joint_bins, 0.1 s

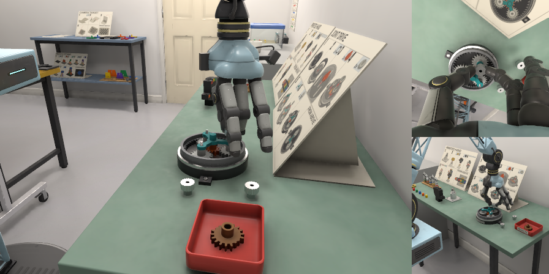R joints -19 35 -17 109 13 37 62, 686 41 87, 1 -1 -100, 39 -92 2, 18, tips 0 -22 174, 30 100 175, 0 20 177, -30 94 176. Torso joints 471. Camera 681 -533 313, -7 91 -40, 100 8 1

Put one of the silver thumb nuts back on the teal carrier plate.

123 130 121 127 136 130 153 5 128 128 128 128 128 128 128 128 128 128 128 128 128
